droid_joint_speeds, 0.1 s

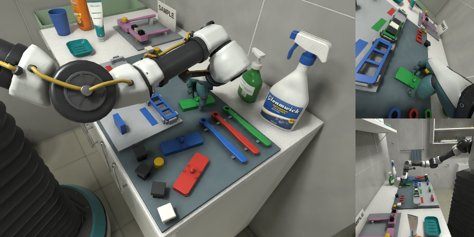R joints 28 47 60 74 -82 -68, 466 -521 26, 0 0 -100, 69 72 0, 44, tips 15 17 124, 24 76 125, 6 77 125, -10 40 66, -21 39 59. Torso joints 449. Base. Camera -45 -690 485, 64 29 -71, 45 -89 4

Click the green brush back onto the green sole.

[0.00, 0.00, 0.00, 0.00, 0.00, 0.00, 0.67, 0.001, -0.063, 0.001, 0.000, 0.082, 0.001, 0.000, 0.082, 0.001, 0.000, 0.000, 0.000, 0.000, 0.000, 0.000, 0.000, 0.000, 0.000, 0.00]
